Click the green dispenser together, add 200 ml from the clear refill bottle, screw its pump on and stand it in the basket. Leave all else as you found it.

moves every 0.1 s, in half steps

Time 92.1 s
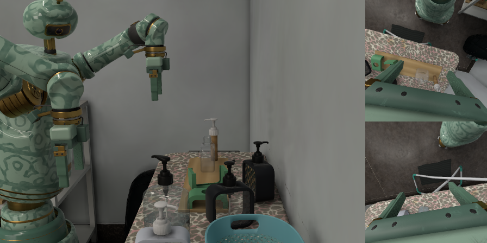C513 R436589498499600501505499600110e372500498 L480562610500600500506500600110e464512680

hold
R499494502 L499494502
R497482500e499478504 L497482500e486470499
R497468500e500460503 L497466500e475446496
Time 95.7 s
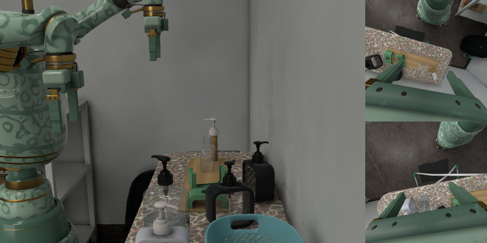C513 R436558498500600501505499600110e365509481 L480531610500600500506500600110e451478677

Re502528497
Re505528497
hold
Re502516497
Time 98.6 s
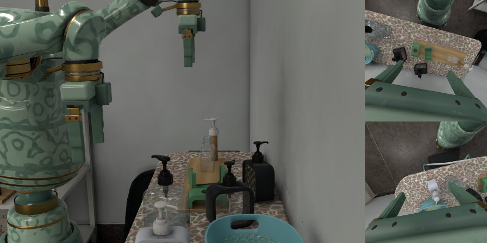C513 R459558445500600501508499600110e389516429 L507531557500600500508500600110e479478624

hold
hold
R513500526 L500508513500508500500
R529502551 L503520522500520500500
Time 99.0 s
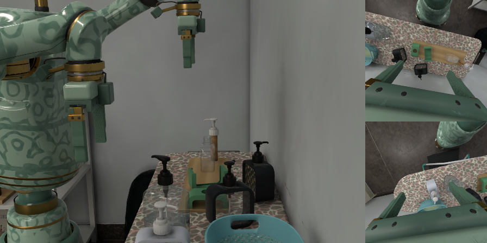C513 R461559449500600501508499600110e391516429 L507533558500600500512500599110e479478625

R544504576 L508530535500528500500
R553504591 L510536541500534500500
R557504599 L508538545500536500500
R559506600503498500466 L508538545500538500466
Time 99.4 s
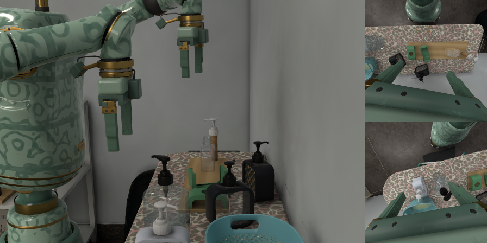C513 R472560468499600500508500600110e409516429 L509540567500600500537500593110e482485633

R559506600 L508538545500538500500
R559504600e610498529 L507540546500538500500
R559504600e608494537 L507540546500538500500
R559504600 L508540545500538500500
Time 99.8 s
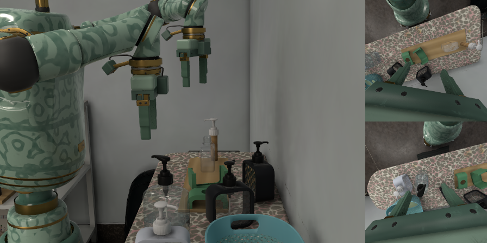C513 R485561489499600500507500600076e433516435 L511549576500600500561501579076e484494643

R559504600 L508538545501536498500
R557504599 L508538545501536498500
R559504600 L507540546502538501500
R557506599 L508540545502538501500
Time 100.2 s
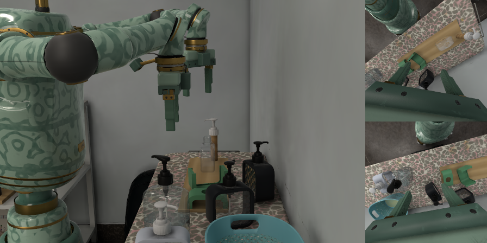C513 R497562510499600499507501600076e454515448 L513557586500600500581500559076e484503651

R556512593 L508540545500538500500
R551522587503500500500 L508538545500538500500
R544542576e547534566 L508538545500538500500
R539560564e537550560 L508538545501538498500
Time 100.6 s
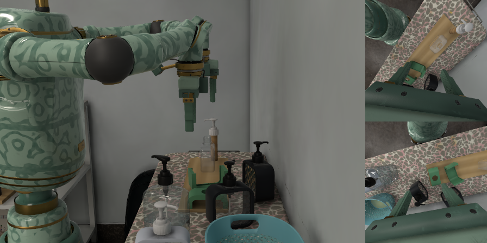C513 R507569527499600500507500600076e468518464 L515566595500600500594500534076e483512659

R531580550 L508538545501536498500
R526594538 L508538545500536500500
R521602532 L508538545500538500500
R519600525 L508540545500538500500
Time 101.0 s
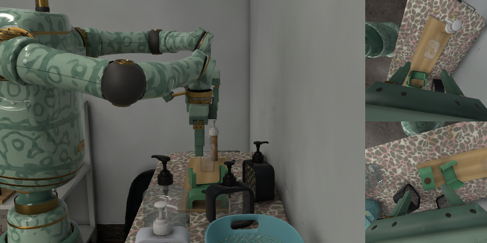C513 R513588536499600500507500600076e472530475 L517574605500600500600500507076e479520666

R510582513 L506542541500534500500
R503560502 L505542535501530498500
R500534497 L504544521501518498500
R500512497 L501542508
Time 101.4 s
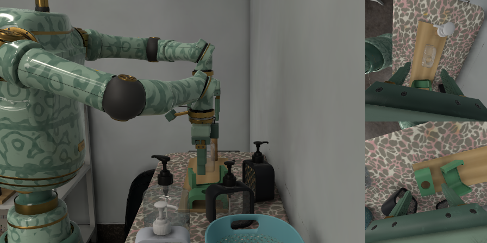C513 R513599537500600500507500600076e471539478 L518584611500600500599500489076e476527670

L499526502
L498508499498500499500
hold
hold
hold
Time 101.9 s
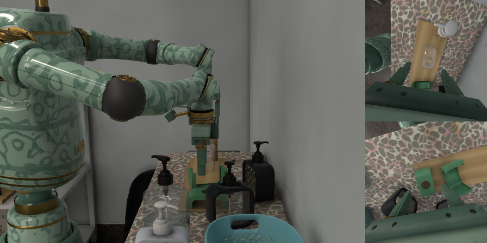C513 R514599537500600500507500600076e471539478 L518586611500600500599500489076e476529670

hold
hold
L498498499
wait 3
R507518498500498500500 L506520499
R511542496498496499500 L511544499
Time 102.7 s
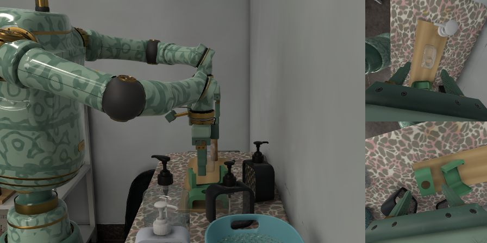C513 R514601537500600500506500600076e471540478 L518587611501600500599499489076e476530670

R514562496498496499500 L513566500
R512570497500496500500 L510576500
R507566498 L503572500
R501556498 L500560500
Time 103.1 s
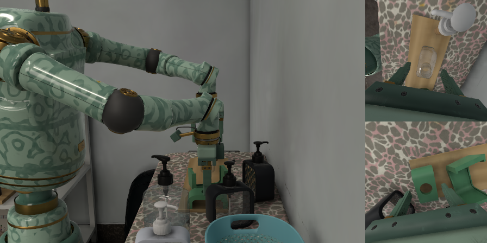C513 R517615536499600500504500600076e470547482 L520602610500600500599500489076e475538667

R500544500 L500548500
R500534500 L499538502
R498520499 L497522500
hold
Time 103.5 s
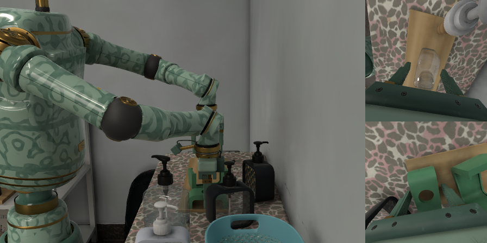C513 R517622536499600500503500600076e469551484 L520610610500600500599500489076e475542666

hold
R499498502501500498466 L500498500500500500460
L500498500500500500460
L500498500500500500473
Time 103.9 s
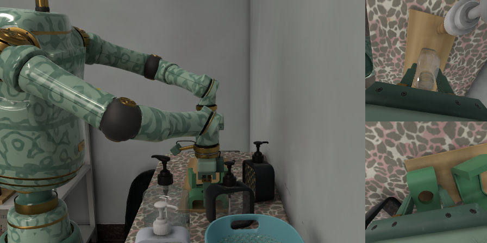C513 R517622536500600500503500600053e468551483 L520610610500600500599500489045e475542666

hold
R498494499 L500494500
R498474499 L498472499
R497450498 L497446500
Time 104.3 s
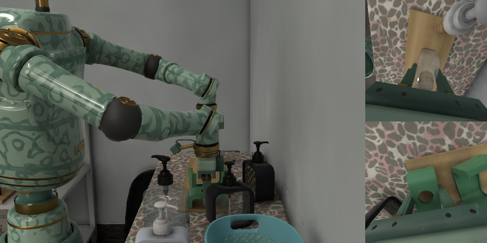C513 R517620536500600500504500600053e468550483 L520608610500600499599500489045e475541666

R486432489500496500500 L497422500500506500500
R470424476499492502500 L498412499502512501500
R454426461499488502500 L500416497502522501500
R440432450499486502500 L498430493500532500500
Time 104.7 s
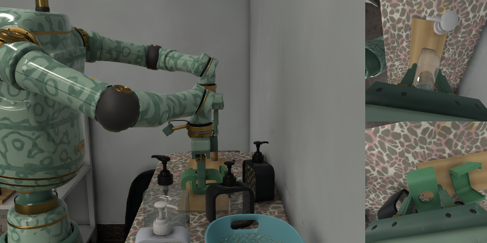C513 R511605531501600500499500600053e468543473 L520592610500600500598500480045e476533668

R434436445499484502500 L497450478500538500500
R434438445499484502500 L497466462500540500500
R437440445499484502500 L495484445502540501500
R440444450499484502500 L495494435500540500500
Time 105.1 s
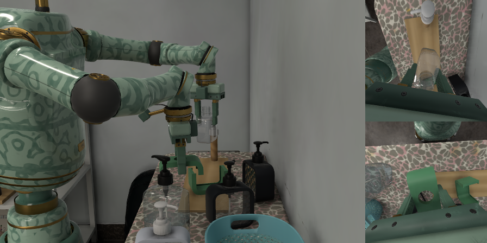C513 R498592520501600500487500599053e460534457 L520584603500600500588500453045e480530663

R450454460500488503500 L496498431500538500500
R464468471500492503500 L496498431500538500500
R481482485 L496500431500540500500
R494494495499498502500 L496500431500540497500
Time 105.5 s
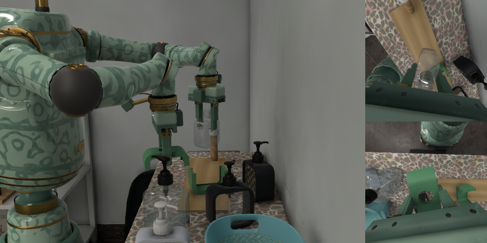C513 R490585514500600500481500598053e454530450 L519584588499600500571501430045e484531651

L495498432500538497500
L495498432498538499500
R500498500 L496498431500540500500
L495500432500538500500
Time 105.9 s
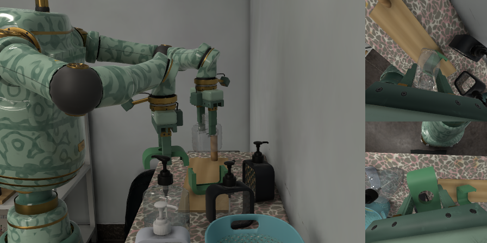C513 R490585514500600500481500598053e454530450 L518584574500600500548500412045e487533639

L496502438498538499500
L497508446498536499500
L497514465500528500500
L498518483501520498500
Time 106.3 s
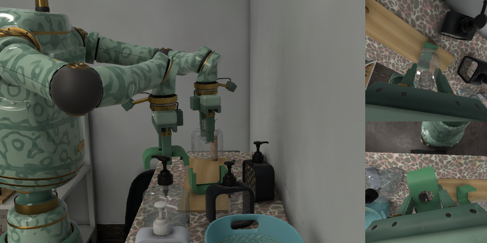C513 R490585513500600500481500598053e454529450 L518586562500600500524500403045e487535628

L498512496498510499500
L497504500498504499500
L499500502
hold
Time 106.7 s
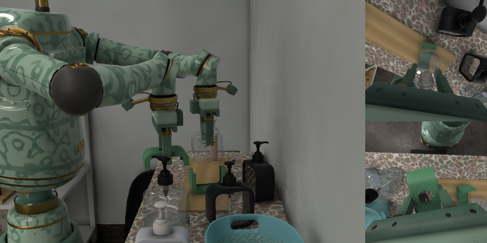C513 R490585514500600500481500598053e454529450 L518588562500600500519500402045e487537628

hold
L500498500
L500508500
L499526502500502500500
L499542502500504500500
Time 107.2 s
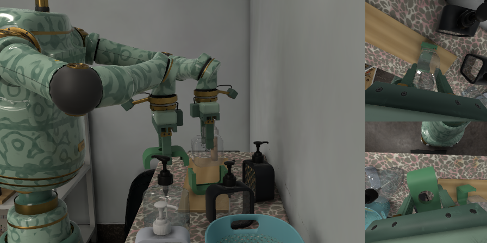C513 R490585513500600500481500598053e454529450 L518591562500600500519500402045e487538627

L499546502
L500550500
L498556499
L498556499
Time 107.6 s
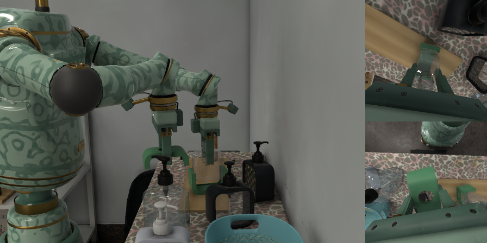C513 R490585514500600500481500598053e454529450 L518603562500600500518500402045e484545626

L500546500
L500530503500500500519
L499512502
hold
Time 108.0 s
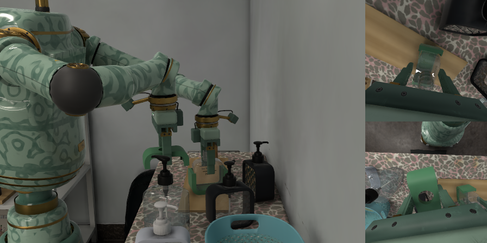C513 R490585514500600500481500598053e454529450 L518608562500600500518500402064e483548625

hold
L500486500
L500460500
L497434500
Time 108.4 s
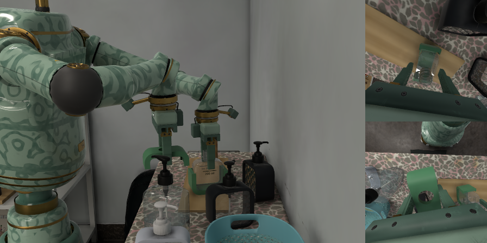C513 R490585514500600500481500598053e454530450 L518603562500600500518500402064e484547626

L496416502499498502500
L491418505495494506540
L485436509488490511540
L479460514484486518540
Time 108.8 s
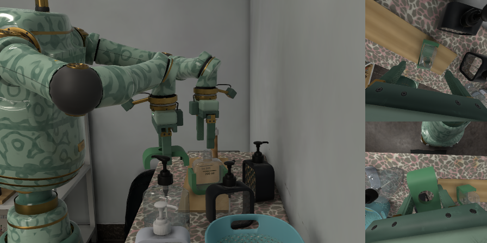C513 R490585513500600500481500598053e454529450 L516588563495600494523495403107e486539630

L474474517481482524511
L472482519479480527500
L472484519477480525500
R508498509 L472484519477480525500
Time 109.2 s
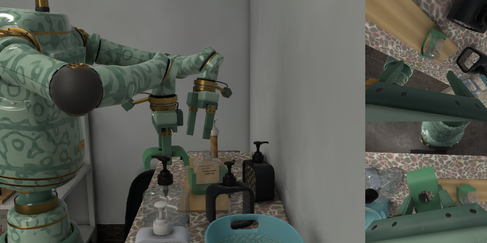C513 R490585514500600500481500598053e454530450 L510584567480595477538486409110e485540640

R523500526 L472484519479480524500e481522546
R539500544e539512544 L472484519479480524500
R554500561 L474484520477480525500
R562500570 L475482519477480525500
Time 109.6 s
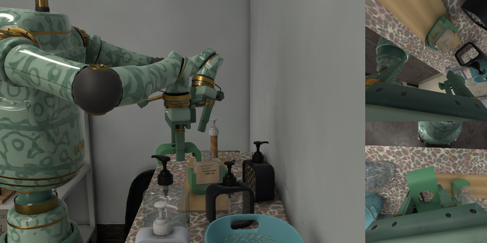C513 R500585524499600500481500598053e462531459 L505581571469585458555480419110e481544651

R567500573 L475482519477480525500
R566500575 L475482519479480524500
R567500576 L475480519479480524500
R567500573 L475480519477482525500
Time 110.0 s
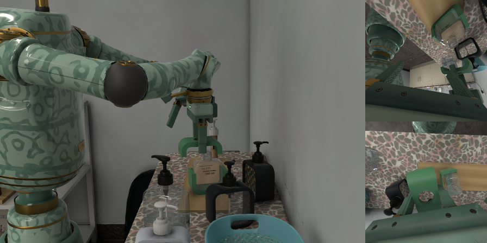C513 R514586539499600499481501598053e473531477 L500577575463571441570479431110e475548661

R563500568 L477482520477482525500
R554500558 L477482520479480524500
R541500545501500498500 L477480520479480524500
R525500530 L477478520477480525500
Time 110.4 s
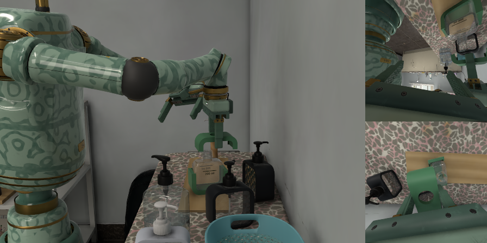C513 R524586551499600499481501598053e478531494 L495573579461554425582483445110e467552670

L479480519477480525500
L479480519479480524500
R498498499501500498500 L478480521479480524500
R500498500 L478480521477482523500
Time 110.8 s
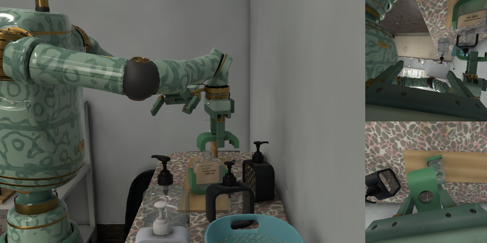C513 R525586551500600500481500598053e478531496 L491568584466534412592491461110e457555678

L481480521477482523500
L484482518481484521500
L487488513485488516500
L492492507490492510500
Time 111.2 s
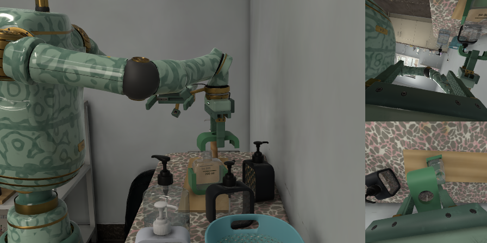C513 R525586551500600500481500598053e478531496 L488565587472518406596499472110e447557684

L498496503
hold
hold
R485502519
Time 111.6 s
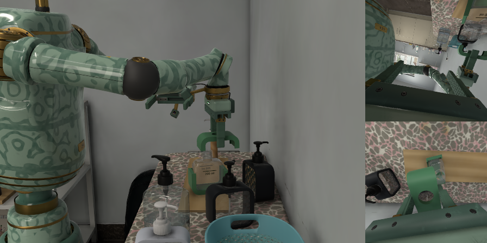C513 R525586552500600500481500598053e478531496 L488565587473517405596499472110e446557685

R472508539
R467516548500498500500
R469526542
R480540525
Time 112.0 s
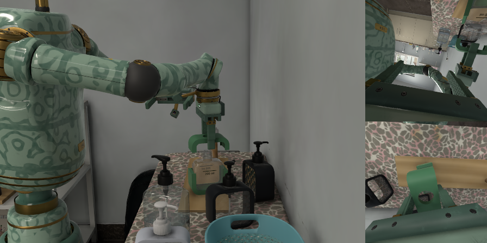C513 R519591561500600500480500598053e478533500 L488565587473517405596499472110e446557685

R493550509
R498554503
R499550502
R498540499
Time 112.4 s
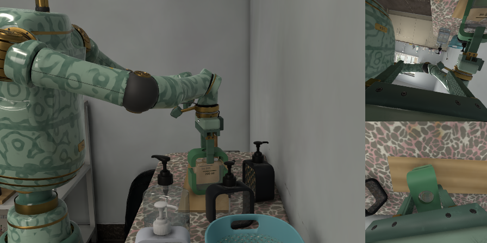C513 R518602561500600500480500598053e477540502 L488565587473517405596499472110e446557685

R498530499
R498526499
R498528499
R500522497
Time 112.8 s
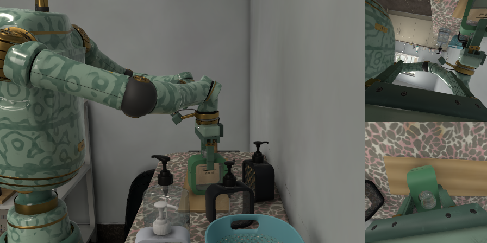C513 R518605562500600501480499598053e476542503 L487565587473517405596499472110e446557685

R500530497
R500530497
R500528497
R500516497
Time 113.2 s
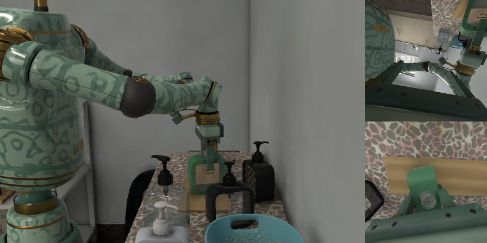C513 R518605561500600502480498598053e476543503 L487565587473517405596499472110e446557685

R500502497
R500490497
R500480497
R498480499
